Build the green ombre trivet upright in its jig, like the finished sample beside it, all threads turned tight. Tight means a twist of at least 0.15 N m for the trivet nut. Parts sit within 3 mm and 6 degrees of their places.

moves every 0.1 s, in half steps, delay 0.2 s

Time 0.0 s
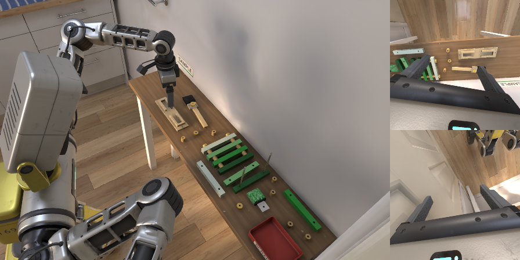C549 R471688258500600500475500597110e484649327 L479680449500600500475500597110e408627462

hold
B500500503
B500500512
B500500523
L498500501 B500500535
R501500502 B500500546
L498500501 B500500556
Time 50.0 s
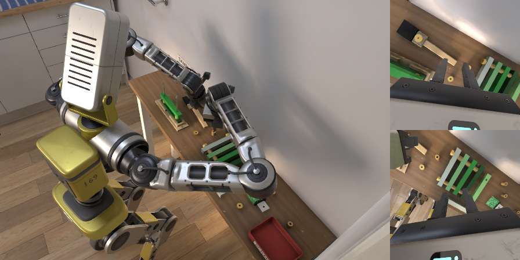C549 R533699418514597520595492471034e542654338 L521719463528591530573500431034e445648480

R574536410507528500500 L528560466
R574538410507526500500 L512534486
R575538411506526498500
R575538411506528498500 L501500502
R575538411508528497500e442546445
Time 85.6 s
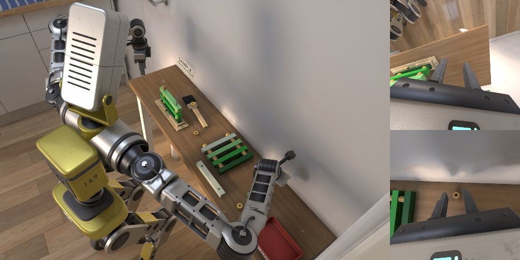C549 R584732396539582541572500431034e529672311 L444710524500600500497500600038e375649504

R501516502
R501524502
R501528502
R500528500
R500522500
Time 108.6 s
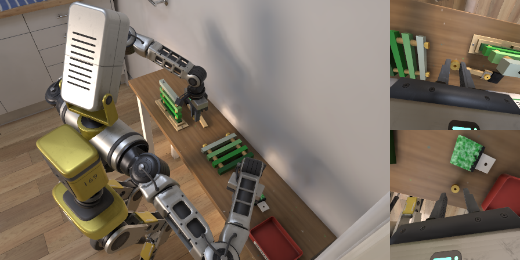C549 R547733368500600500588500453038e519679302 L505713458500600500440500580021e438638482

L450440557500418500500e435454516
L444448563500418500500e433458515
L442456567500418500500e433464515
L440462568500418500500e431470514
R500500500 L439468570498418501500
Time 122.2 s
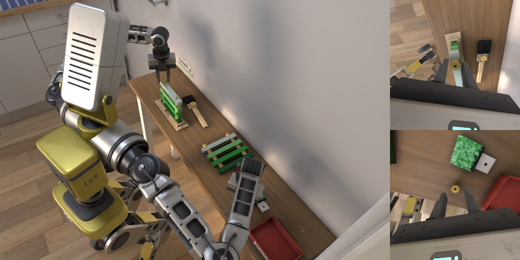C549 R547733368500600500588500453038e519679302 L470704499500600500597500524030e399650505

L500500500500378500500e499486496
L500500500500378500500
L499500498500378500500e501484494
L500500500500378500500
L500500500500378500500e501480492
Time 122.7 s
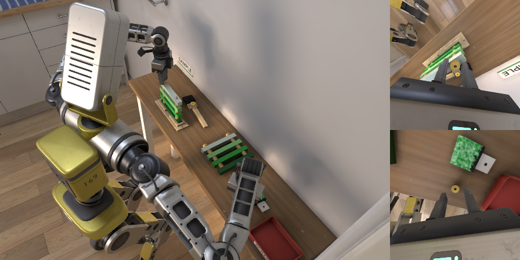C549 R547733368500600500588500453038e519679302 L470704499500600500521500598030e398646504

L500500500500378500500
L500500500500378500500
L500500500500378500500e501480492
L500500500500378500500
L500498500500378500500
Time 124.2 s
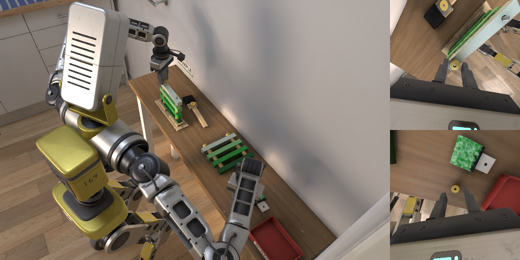C549 R547733368500600500588500453038e519679302 L470704499500600500454500411030e400632498

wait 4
L500500500500504500470
L500500500500516500500
L500500500500556500500e498508504
L500500500500596500500
L500500500500616500500e495520511
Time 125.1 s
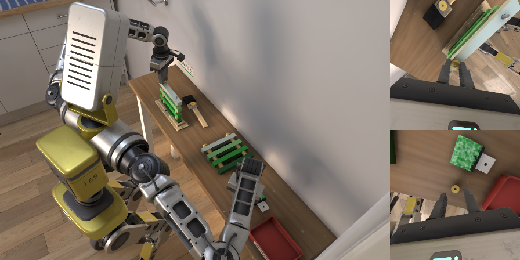C549 R547733368500600500588500453038e519679302 L470704499500600500446500416020e400633498

L500500500500620500500
L500500500500622500500
L500500500500622500500e495520511
L500500500498622501500
L500500500498620501500e499516508
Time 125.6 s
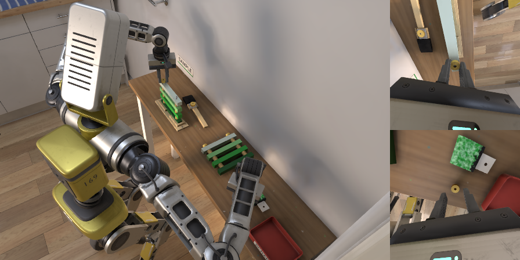C549 R547733368500600500588500453038e519679302 L470704499500600500400500506020e399639501

L500500500499620498500
L500500500499622498500
L500500500500622500500e499516506
L502500499500620500500
L500500500500620500500e501512504
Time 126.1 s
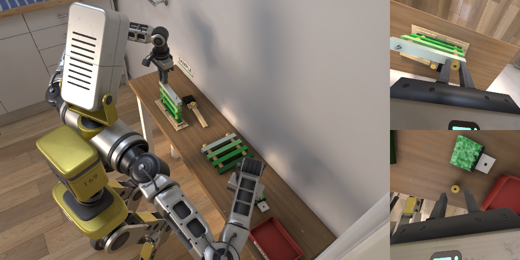C549 R547733368500600500588500453038e519679302 L470704499500600500461500592020e398644503

L500500500500622500500
L500500500500622500500
L502500499500620500500e502512503
L502500499500620500500
L502500499500622500500
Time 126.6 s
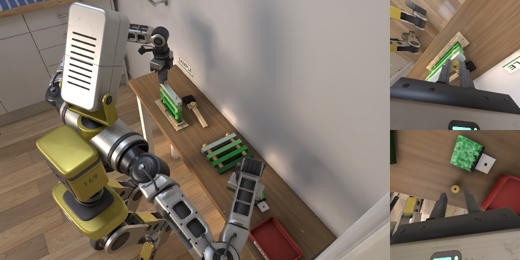C549 R547733368500600500588500453038e519679302 L470704499500600500564500577020e399648505

L500502500500622500500e498512504
L499502498500620500500
L500500497500620500500
L502500499498622501500e504510502
L500500500498622501500
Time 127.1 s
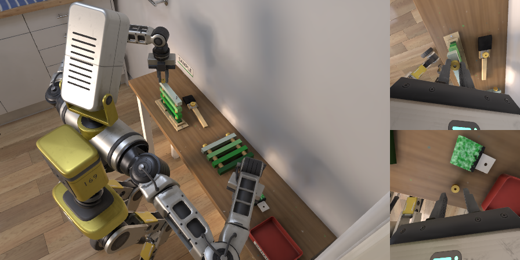C549 R547733368500600500588500453038e519679302 L470704499500600501598500478019e399652506

L499500498500622500500
L499500498500622500500e497508502
L500500500498612501500
L500500500498572501500
L500500500500528500510
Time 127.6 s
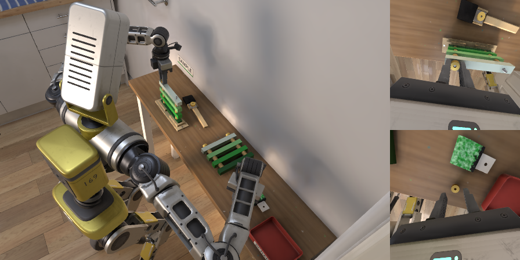C549 R547733368500600500588500453038e519679302 L470704499500600500525500403019e399654506

hold
hold
hold
L500500500500492500500
L500500500500450500500
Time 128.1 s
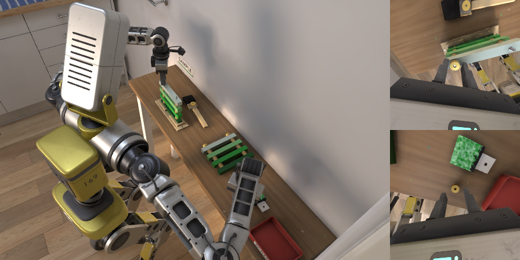C549 R547733368500600500588500453038e519679302 L470704499500600500503500400029e399655507

L500500500500406500500e500488497
L500500500500384500500
L500500500500380500500
L500500500500378500500e498488497
L500500500500378500500
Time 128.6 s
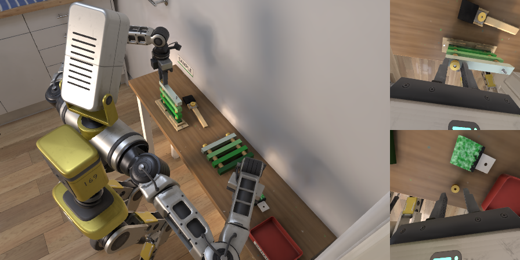C549 R547733368500600500588500453038e519679302 L470704499500600500556500417029e399653506

L500500500500378500500e499484496
L500500500500380500500
L500498500500380500500
L500500500500378500500e502486496
L500500500500378500500
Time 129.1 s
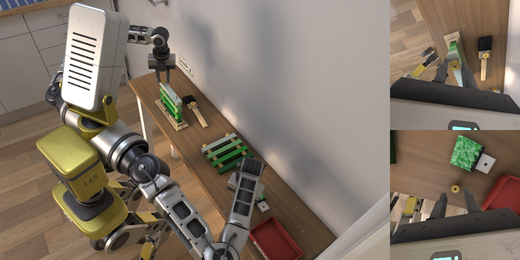C549 R547733368500600500588500453038e519679302 L470704499500600500597500523029e399650505

L500500500500378500500e501482494
L500502500500380500500
L500500500500380500500
L500500500500378500500e501484494
L500500500500378500500
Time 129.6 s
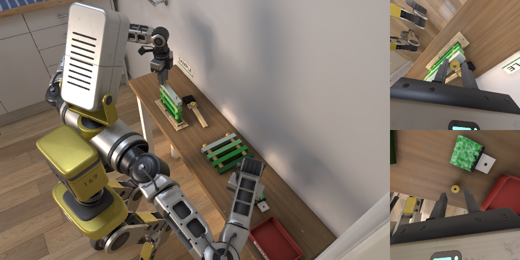C549 R547733368500600500588500453038e519679302 L470704499500600500523500597029e399646504

L500498500500378500500e501480492
L500500500500380500500
L500500500500380500500e501480492
L500500500500378500500
L500500500500378500500
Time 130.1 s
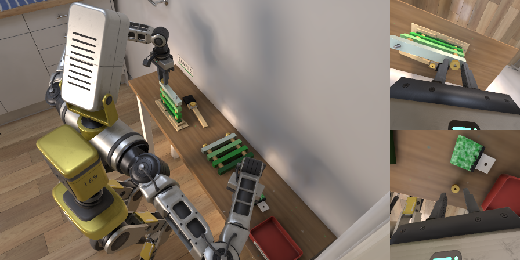C549 R547733368500600500588500453038e519679302 L470704499500600500423500564029e399641502

L500500500500378500500e502478489
L500500500500380500500
L500498500500380500500
L500500500500378500500e504476488
L500500500500386500500
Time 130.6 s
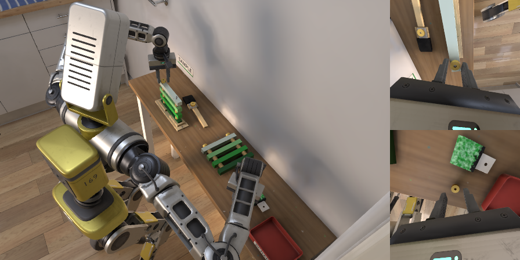C549 R547733368500600500588500453038e519679302 L470704499500600500404500471029e400637500

L500500500500428500500
hold
L500500500500496500500
hold
hold
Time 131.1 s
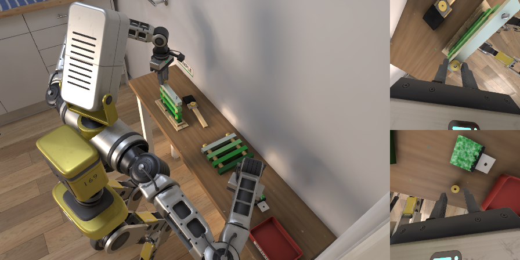C549 R547733368500600500588500453038e519679302 L470704499500600500452500413029e400633498

L499500498500488500470
L499500498500486500500
L499500498500532500500
L499500498500588500500e496514508
L499500498500618500500
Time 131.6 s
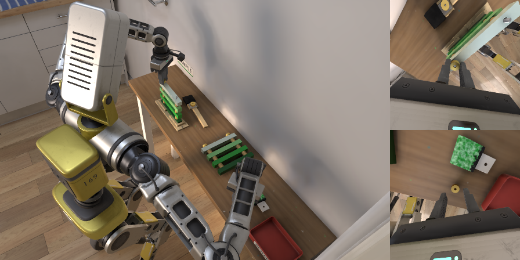C549 R547733368500600500588500453038e519679302 L470704498500600500448500414021e400633498

L500500500500624500500
L500500500500622500500e498520511
L500500500500622500500
L500500500500624500500
L500500500498624501500e499518508
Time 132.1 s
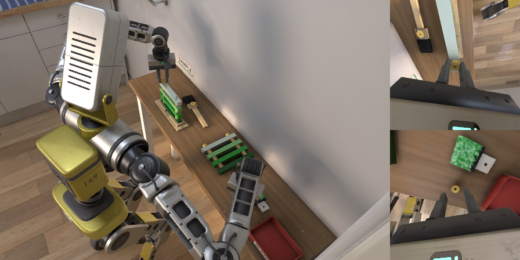C549 R547733368500600500588500453038e519679302 L470704498500600500400500507021e399639501

L500500500498622501500
L500500500500622500500
L500500500500624500500e499516506
L502500499500624500500
L502500499500624500500
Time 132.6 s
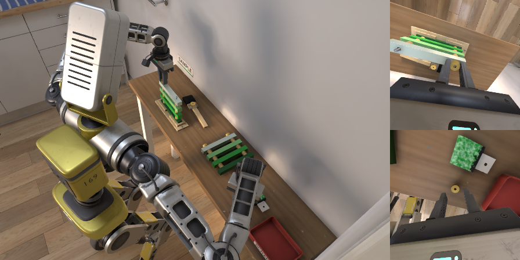C549 R547733368500600500588500453038e519679302 L470704498500600500463500593021e398644503

L500500500497622500500e499514506
L499500498497622500500
L500500497500624500500
L500500497500624500500e502512503
L502500499498624501500
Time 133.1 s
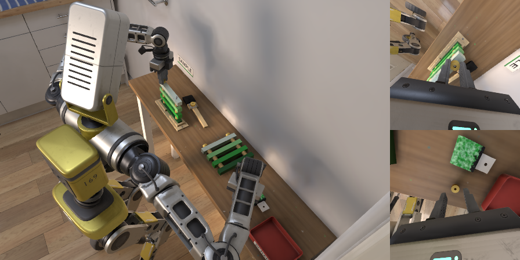C549 R547733368500600500588500453038e519679302 L470704499500600500567500574021e398648505

L500500497498624501500
L499500498500624500500e500510503
L499502498500622500500
L499500498498622501500
L500500500498624501500e504510502
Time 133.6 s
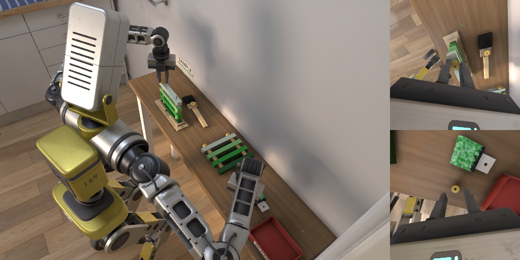C549 R547733368500600500588500453038e519679302 L470704499500600501596500472021e398651506

L500500500500624500500
L502500499500624500500
L500500500500614500500e501508502
L500500500500574500500
L499500498499528498510
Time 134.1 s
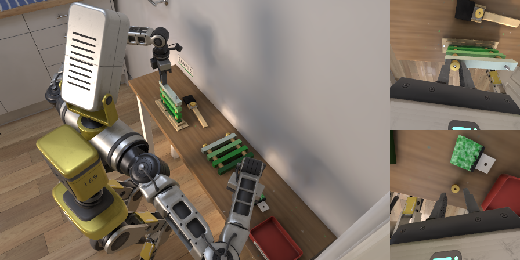C549 R547733368500600500588500453038e519679302 L470704498499600501518501402021e399654506

L500500500499504498509
hold
hold
L500500500498492501500
L500500500498452501500
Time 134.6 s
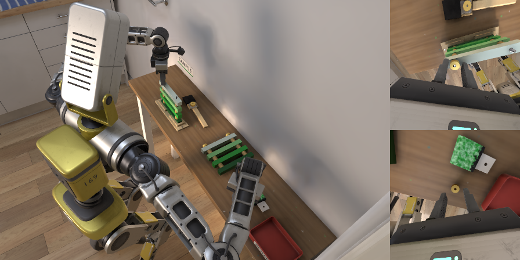C549 R547733368500600500588500453038e519679302 L470704498500600500506500400030e399655507

L500500500500408500500
L500500500500386500500e498486497
L500500500500382500500
L500500500501382502500
L500500500501382502500e500488497
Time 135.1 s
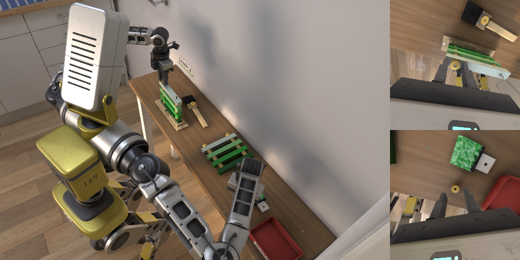C549 R547733368500600500588500453038e519679302 L470704498500600500573500432030e398653506

L500500500500382500500
L499500498500380500500e498486497
L500500500500380500500
L502498499500382500500e499484496
L500500500500382500500
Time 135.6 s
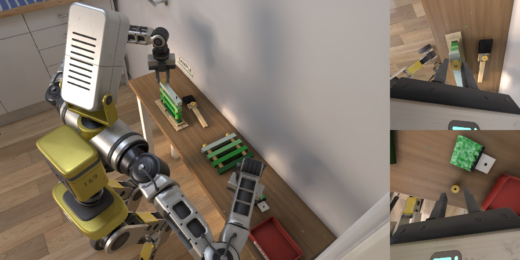C549 R547733368500600500588500453038e519679302 L470704498500600500594500533030e398650505

L500500500500382500500
L500500500500382500500e501484494
L500500500500382500500
L500500500500380500500
L500500500500380500500e503482493
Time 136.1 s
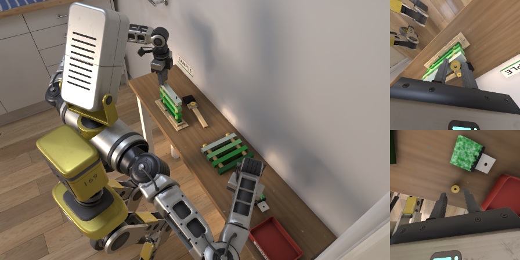C549 R547733368500600500588500453038e519679302 L470704498500600500516500599030e398646504

L500500500500382500500
L500500500500382500500
L500500500500382500500e501482492
L500500500500380500500
L500498500500380500500e503478491
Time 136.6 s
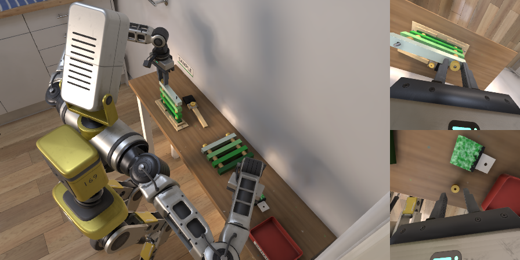C549 R547733368500600500588500453038e519679302 L470705498500600500420500560030e399642503

L500500500500390500500
L500500500500430500500
L500500500500472500500
hold
L500500500
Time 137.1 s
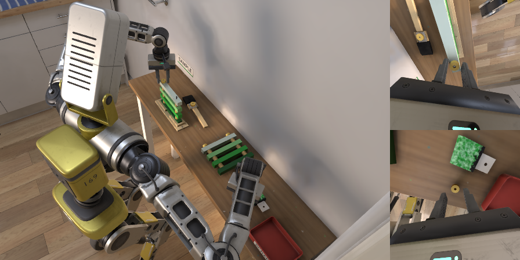C549 R547733368500600500588500453038e519679302 L470704498500600500401500489030e399638501

R500502500 L500500500500500500470
R500510500500490500500 L500500500500496500500
R501522502500480500500 L500500500500490500500
R501528502500478500500
R501528502500480500500 L500500500500504500500
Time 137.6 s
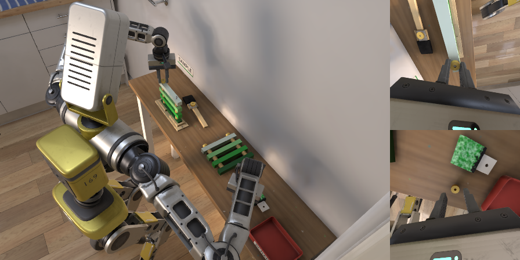C549 R547735368500600500591500459038e519679302 L470704498500600500401500486021e399638501

R500524500500488500500 L500500500500544500500
R500520500 L500500500500584500500e498510504
R502512499 L500500500500606500500
R502506499500500500462 L500500500500610500500
R500502500 L500500500498610501500e499516508
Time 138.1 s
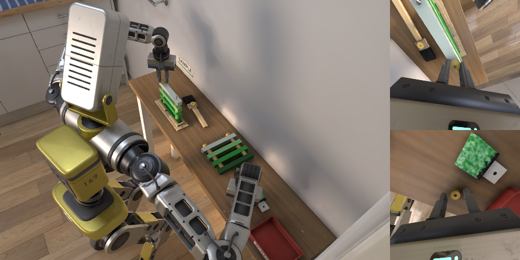C549 R547741369500600500595500467038e520678302 L470704498500600501406500535021e399641502

L500500500498610501500
L500500500500612500500e499514506
R500498500 L499500498499612498500
R500490500 L500500500499610498500e498512504
R500480500 L502500499498610501500
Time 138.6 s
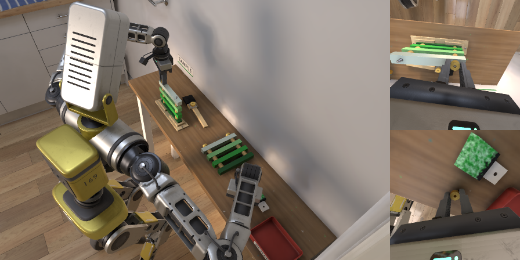C549 R547741369500600500595500468021e520678302 L470704499500600500479499598021e398645504

R500462500 L502500499500610500500
R500452500 L499500498500612500500e499514506
R500466500 L499500498500612500500
R500488500 L500500497500610500500
L502500499498610501500e501508502
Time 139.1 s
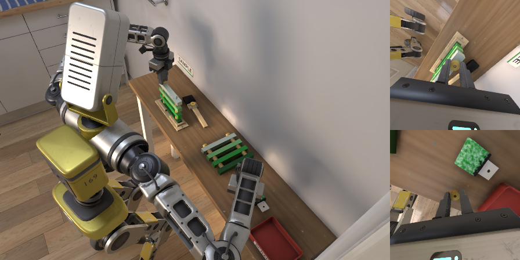C549 R547733369500600500595500467021e520678302 L470704499500600500564500577021e398648505

R500500500 L500500500498612501500
L500500500500612500500
L499500498500612500500e500510503
L500500500500612500500
L500500500500612500500
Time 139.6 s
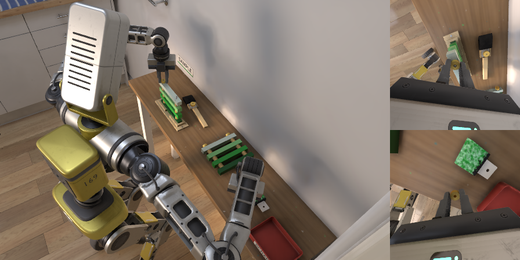C549 R547733369500600500595500467021e520678302 L470704498500600500597500478020e398652506

L498500501500612500500e500510503
L500500500500612500500
L500500500500612500500
L500500500500606500500e503504500
L502500499500568500500
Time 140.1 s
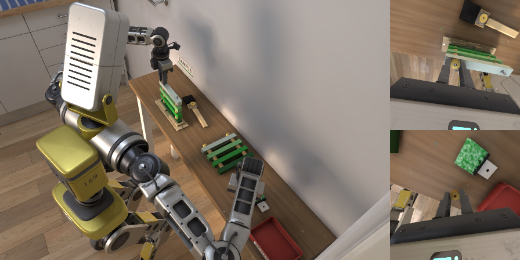C549 R547733369500600500595500468021e520678302 L470704499500600500533500406021e399655507

L502500496500526500510
L500500497500506500509
hold
hold
hold
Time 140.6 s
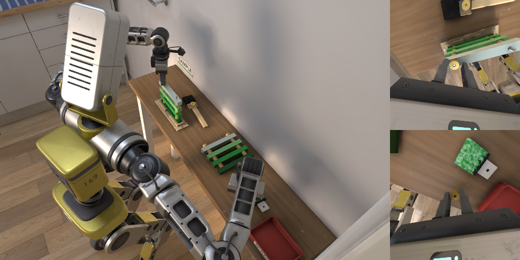C549 R547733368500600500595500467021e520678302 L470704498500600500503500400030e399654506

hold
R489484520500478500500 L486480500
R477470540500456500500 L470460506500494500500
R465460561500436500500 L461458539500468500500
R458458573500424500500 L458472576500440500500
R456460580500418500500 L461484601500426500500
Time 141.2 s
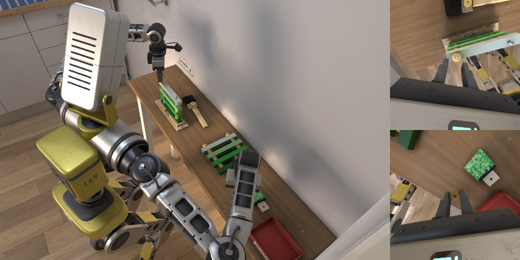C549 R543727376500600500600500495021e525675306 L465698501500600500512500401030e394653506

R452464582500418500500 L463490611500422500500e474496498
R453468584501418502500e551444584 L467494613500422500500
R452470585501418502500e546442590 L468496608500424500500
R453470584500420500500e539448595 L474498589500438500500
R452472585500420500500e531450600 L481500564501456502500
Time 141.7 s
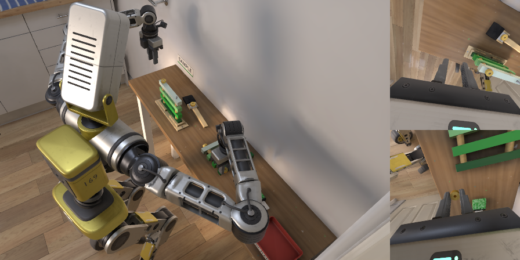C549 R530718398500600499576500565021e539662327 L455695529500600500573500432030e388652506

R452472585501418502500 L491498533501476502500
R452472585501418502500 L498500511
R453472584501418502500
R453474584501418502500e498470602
R452474585501418502500e489472600
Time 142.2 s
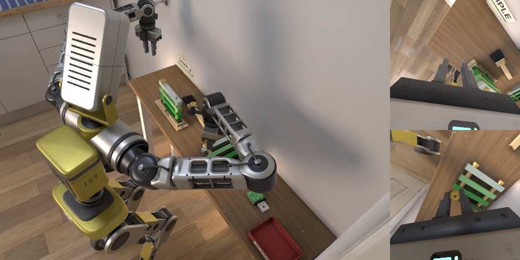C549 R518710420500600499511501599021e545651354 L453695538500600500586500449030e390652506

R450474586500418500500
R452474585500418500500
R452474585501418502500
R452476585501418502500
R453478586503418500500e461494588
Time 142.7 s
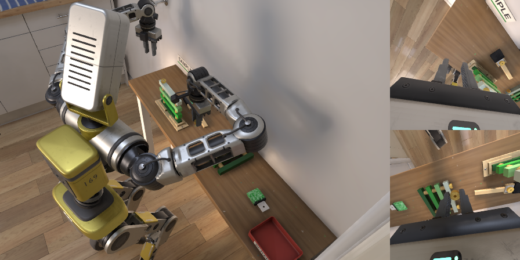C549 R505703443500600499440501580021e540646381 L453695538500600500586500449030e390653506

R453478586502418499500
R452478585502418499500
R450484586500418500500
R452488585501420502500
R462500571501430502500
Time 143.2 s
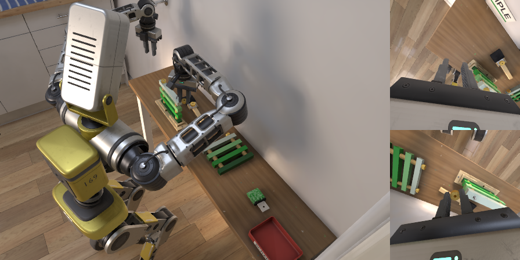C549 R493698463500600500403500524021e531646399 L453695538500600500586500449030e390653506

R472510551502446499500
R485510528502470499500
hold
hold
R502500499500500500500
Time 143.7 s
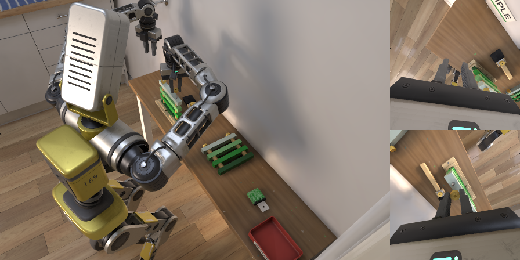C549 R485699477500600500403500477021e519649414 L453695538500600500586500449030e390653506

hold
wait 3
R502502486
R504504475
R506504477
R504506488
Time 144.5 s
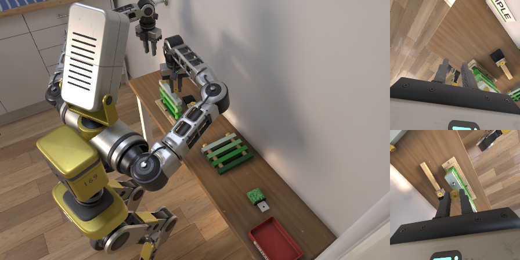C549 R486699476500600500403500477021e521649412 L453695538500600500586500449030e390653506

R502510496 L498500501
R499514498e502500499
R500516500
R500514500
R500512500
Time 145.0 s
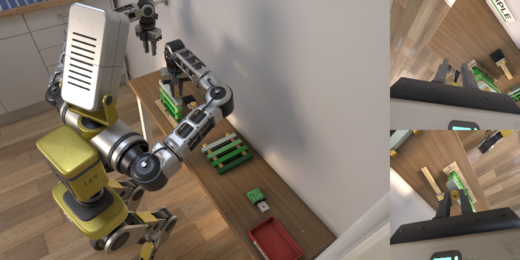C549 R486701473500600500403500477021e523650411 L453695538500600500586500449030e390653506

R500506500
R500504500
hold
hold
R500504500500550500500
R500504500500600500500
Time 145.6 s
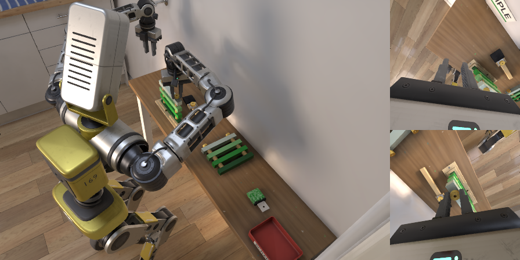C549 R486703473500600500403500477021e523651411 L453695538500600500586500449030e390652506

R500504500500622500500
R500504500500624500500e495480496
R500504500500624500500
R500504500500624500500
R500504500500624500500
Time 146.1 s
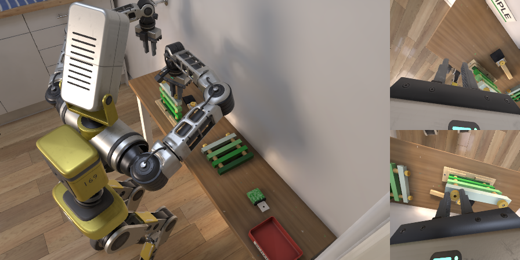C549 R486703473500600500429500571021e522647411 L453695538500600500586500449030e390652506

R500504500500624500500e491476497
R500504500500624500500
R502504499500624500500
R502504499500624500500
R502504499499626498500e484474499
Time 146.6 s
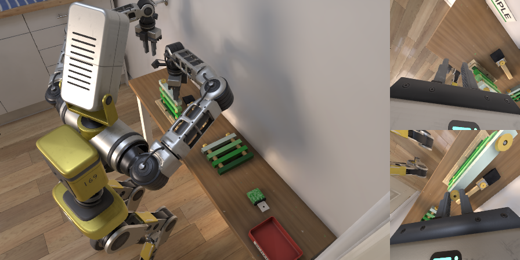C549 R486703473500600500532500595021e520641410 L453695538500600500586500449030e390652506

R502504499499626498500
R502504499499624498500
R502504499500624500500
R502504499500624500500e476470497
R499504498499624498500
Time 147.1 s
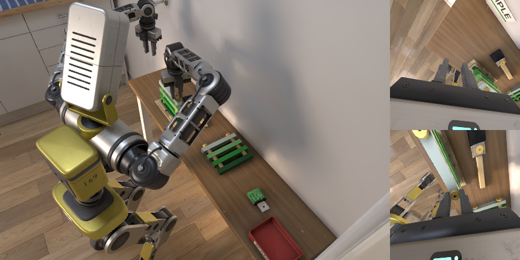C549 R486703473500600501599500512021e516635409 L453695538500600500586500449030e390652506

R499502498497624500500
R500502500498626501500
R502502499500626500500
R499502498499624498500
R500502500499622498500e461470500
